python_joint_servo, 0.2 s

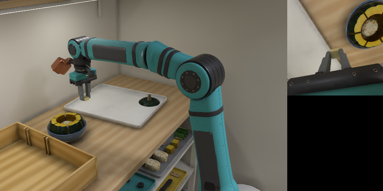R joints -5 9 87 -1 84 3, 748 59 128, 1 -1 -100, -4 100 -1, 24. Base. Camera -240 724 668, 63 -66 -42, -72 -69 1
arm.servo_j([-0.089, 0.152, 1.511, -0.009, 1.470, 0.051])
arm.gripper.move(0.024)
base.move(0.000, 0.000, 0.000)

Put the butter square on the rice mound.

arm.servo_j([-0.210, 0.135, 1.541, -0.002, 1.465, 0.172])
arm.gripper.move(0.023)
